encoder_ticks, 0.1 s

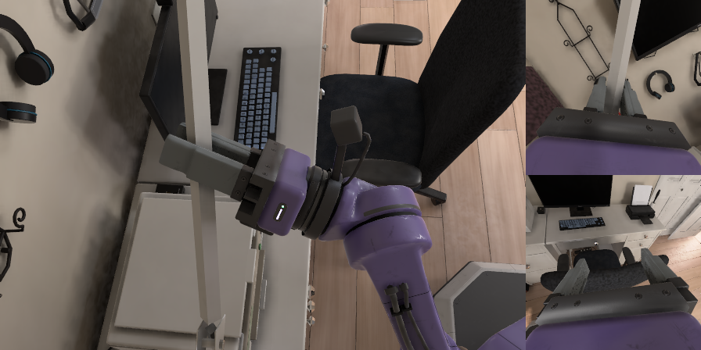R joints 151 93 50 129 68 55 -14, 527 -287 1210, 81 35 -46, 52 -80 30, 94. L joints 139 75 98 78 29 57 -33, 492 636 1622, 83 48 28, 53 -54 -65, 28. Torso joints 791. Camera 243 690 2007, 40 -21 -89, -63 -77 -10
3762,3110,2613,3517,2817,2677,1885,94,3628,2906,3167,2938,2383,2694,1668,28,791

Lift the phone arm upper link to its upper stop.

3763,3117,2615,3520,2816,2681,1880,94,3667,2902,3194,2879,2406,2691,1657,22,791
